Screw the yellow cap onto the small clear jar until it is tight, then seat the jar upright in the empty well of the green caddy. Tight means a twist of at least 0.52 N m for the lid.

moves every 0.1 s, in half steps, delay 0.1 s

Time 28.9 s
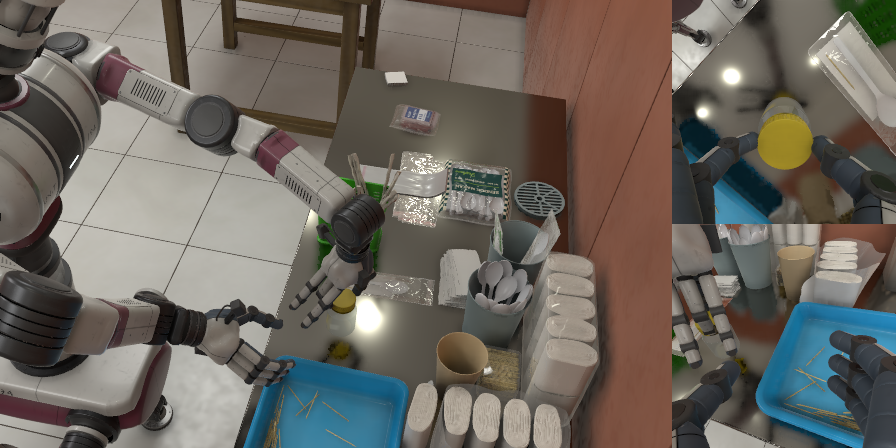C546 R489784448587547514516500401081t500450645i523549647m500549646r477548646e417696393 L518796486494599508584500554044t500533645i523405636m500471646r477404635e458726528

Lt500490498i500506504m500514497r500507505
Lt500491499m500512498r500507504
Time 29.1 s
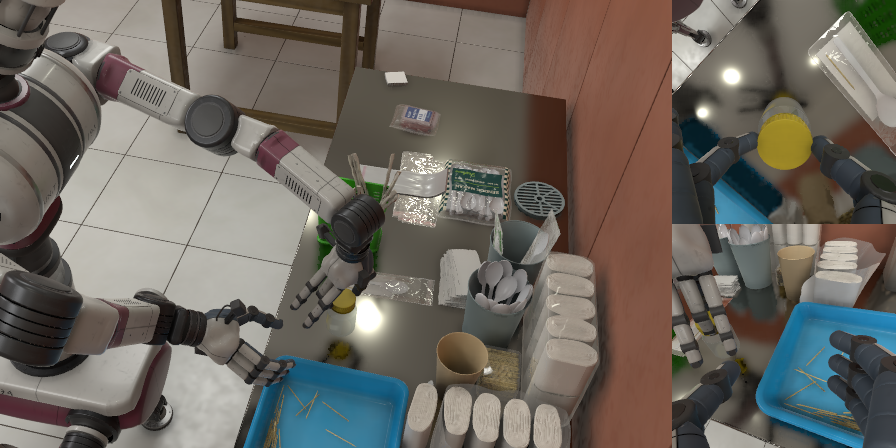C546 R489784448587547514516500401081t500450645i523549647m500549646r477548646e417696393 L518796486494599508584500554045t500533645i523408638m500471646r477408638e458726528

L500496500t500493499i500505503m500510498
L499480504i500505503m500510498
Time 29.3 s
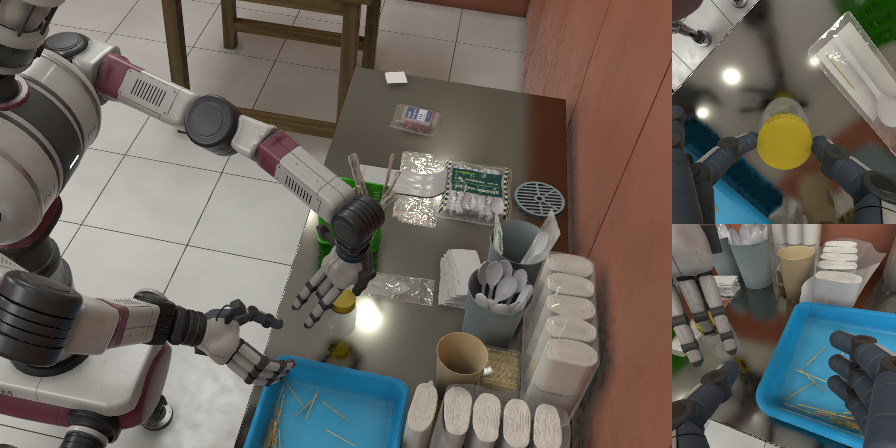C546 R489784448587547514516500401081t500450645i523549647m500549646r477548646e417696393 L518796486494599508584500553045t500533645i523411640m500470647r477413641e458726528

L498460509499500496500t500494499m500509498r500504502
R500498500 L494448516498500490500m500508498r500504502e525416574
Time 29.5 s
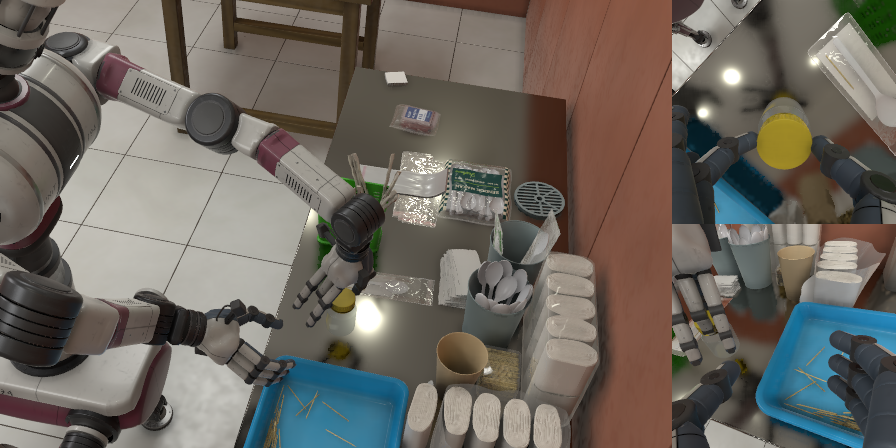C546 R489784448587547514516500401081t500450645i523549647m500549646r477548646e417696393 L518793487495599509584500554045t500533645i523414642m500470647r477415642e459720532

L487444522494500485500t500495499r500503501e523406589
L486442524494500483500i500499499r500501500
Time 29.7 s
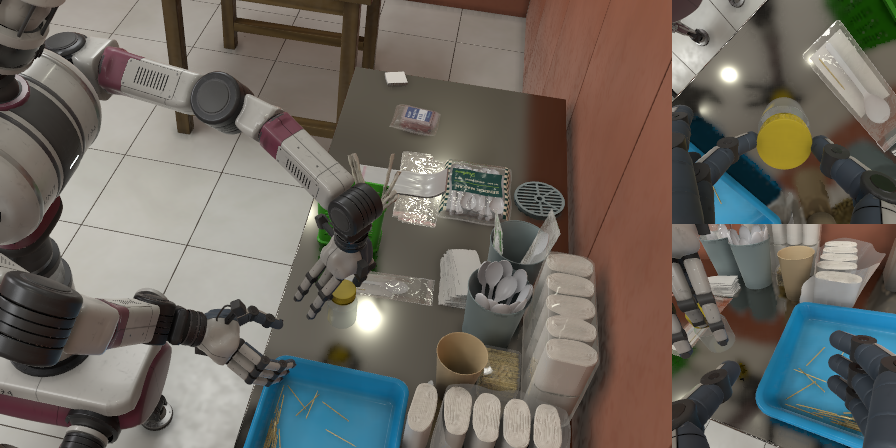C546 R489784448587546514516500401081t500450645i523549647m500549646r477548646e417696393 L517787489499600507584496554046t500533645i523415642m500470647r477417643e462710541

L478438535492500477500t500494499m500509498r500499499
L469434547489500474500i500500499m500510498r500499500
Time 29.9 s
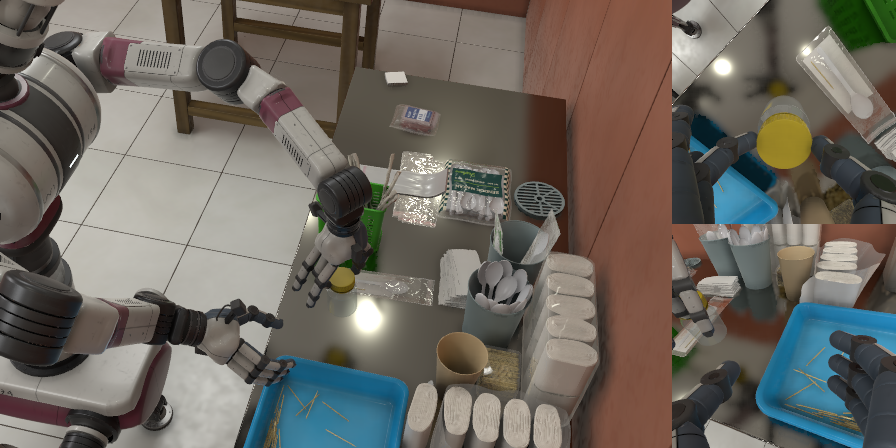C546 R489784448587547514516500401081t500450645i523549647m500549646r477548646e417696393 L516781491507600505584492554046t500533645i523415642m500470646r477418643e462700550

L458432562489500474500i500502501r500501501
L451438568490500478500i500504502e462406602
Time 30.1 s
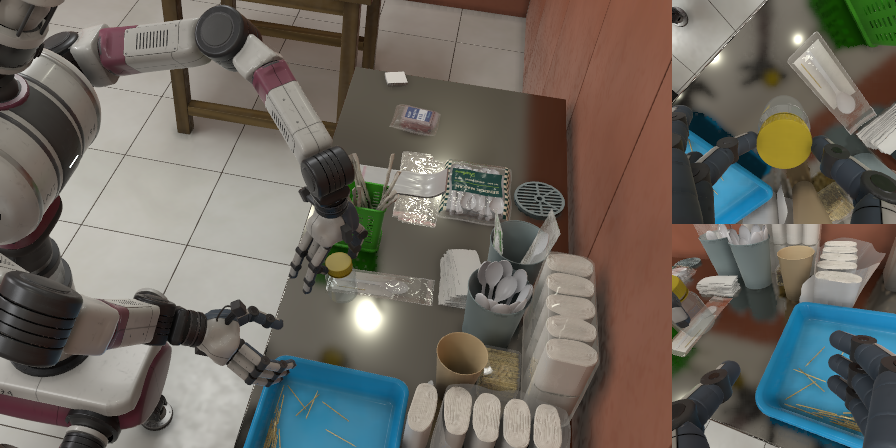C546 R489784448587547514516500401081t500450645i523549647m500549646r477548646e417696393 L513774497518598501582485555046t500533645i523415642m500470646r477417643e459687561

L450446570494500485500i500504502r500502501e460428597
L453450576498500492500
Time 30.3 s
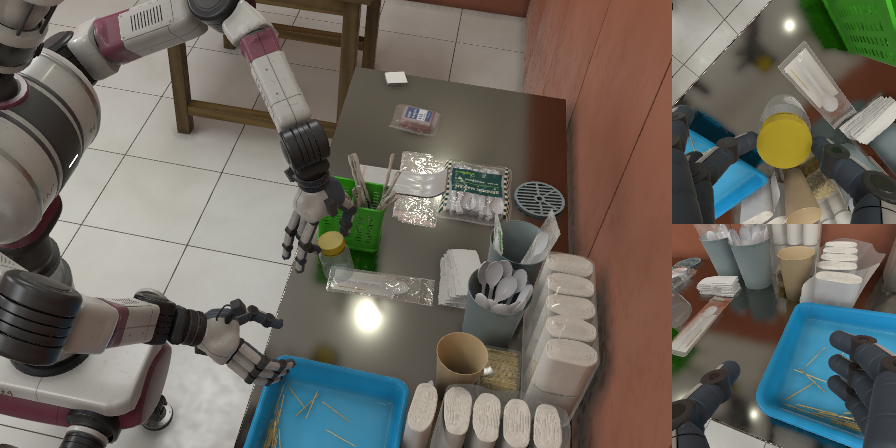C546 R489784448587546514516500401081t500450645i523549647m500549646r477548646e417696393 L508767504526597497581480555046t500533645i523417643m500470646r477418643e455679572

L461458584501500504500
L471462588505502513500
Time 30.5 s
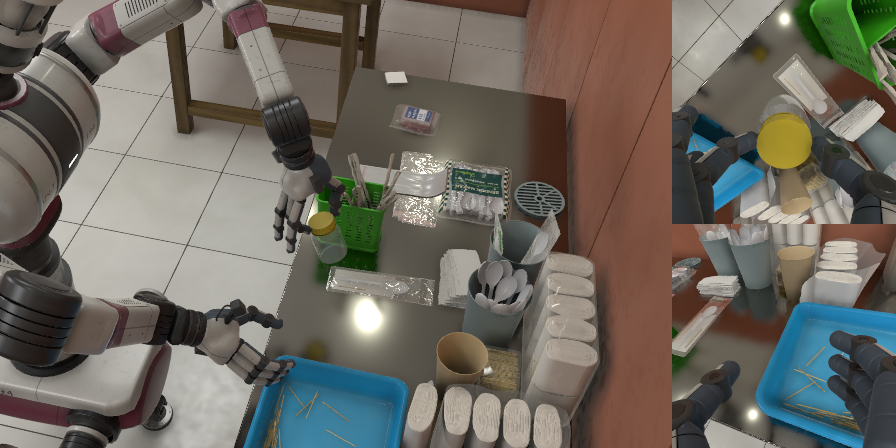C546 R489784448587547514516500401081t500450645i523549647m500549646r477548646e417696393 L504762513529596496580478556046t500533645i523419643m500470646r477419644e450674581

L482472593509500520500
L493482597511500528500e492516560
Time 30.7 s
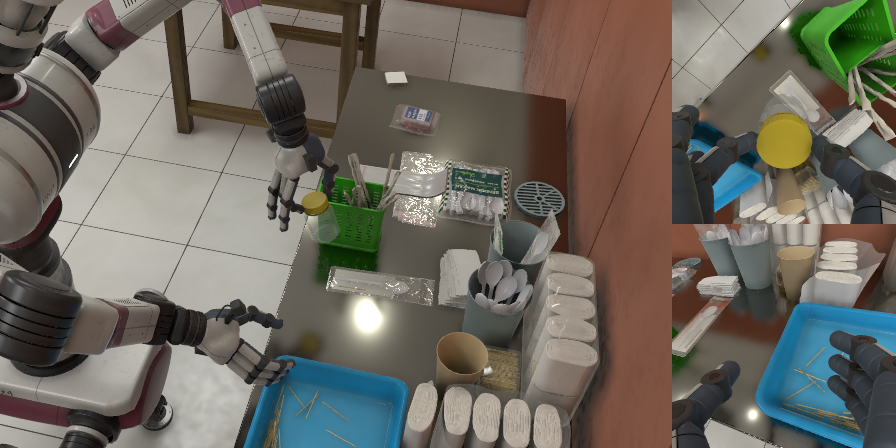C546 R489784448587546514516500401081t500450645i523549647m500549646r477548646e417696393 L501758522524597498582481555046t500533645i523419644m500470646r477419644e448673589

L508492597513500534500e506530542
L524500595513500536500e516536523
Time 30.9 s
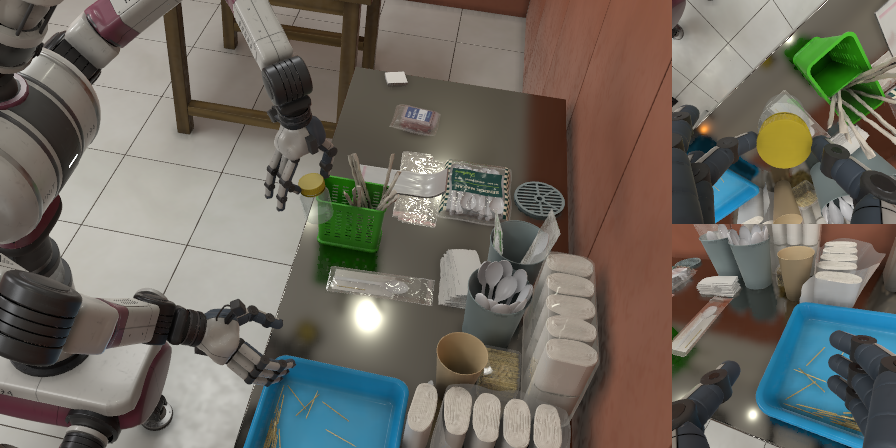C546 R489784448587546514516500401081t500450645i523549647m500549646r477548646e417696393 L500756532514599501583488554046t500533645i523419644m500470646r477419644e448676594

L544508586512500530500
L562510573510500522500
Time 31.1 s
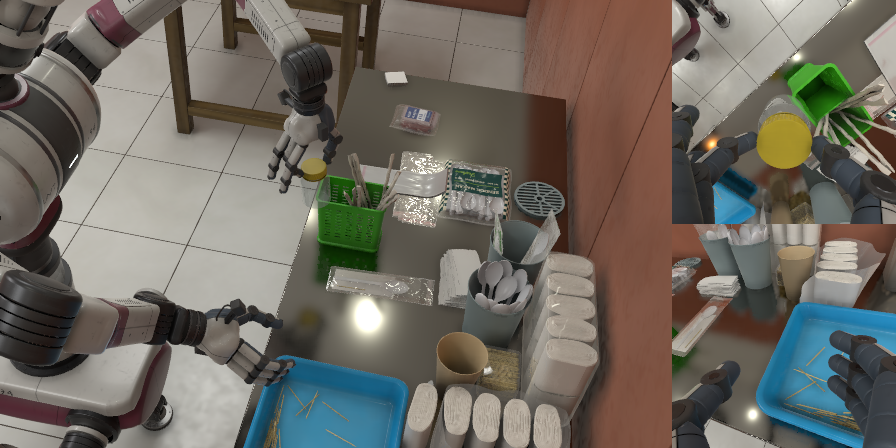C546 R489784448587547514516500401081t500450645i523549647m500549646r477548646e417696393 L503756542502600505584495554046t500533645i523419644m500470646r477419644e450680596

L562510550
L552508526
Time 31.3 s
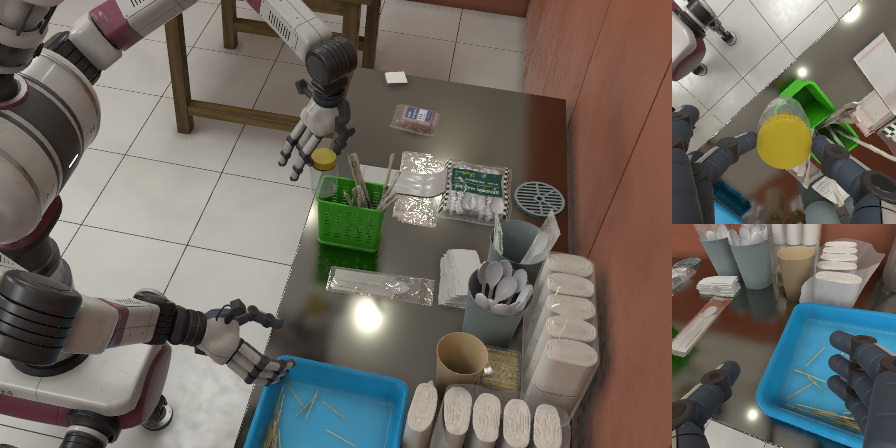C546 R489784448587547514516500401081t500450645i523549647m500549646r477548646e417696393 L510757550495600508584500554046t500533645i523419644m500470646r477419644e453684593

L529504509502502501500
L511502503
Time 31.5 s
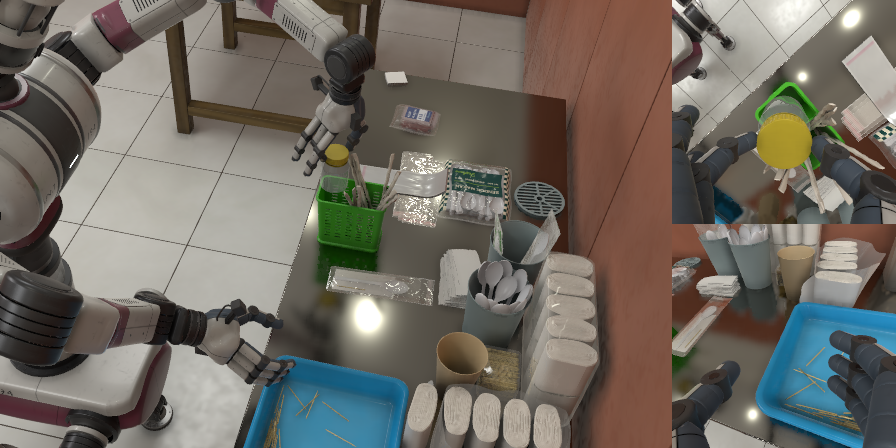C546 R489784448587547514516500401081t500450645i523549647m500549646r477548646e417696393 L515758552494599509584500554046t500533645i523419644m500470646r477419644e455685591

L502502500500500500500
L500500500
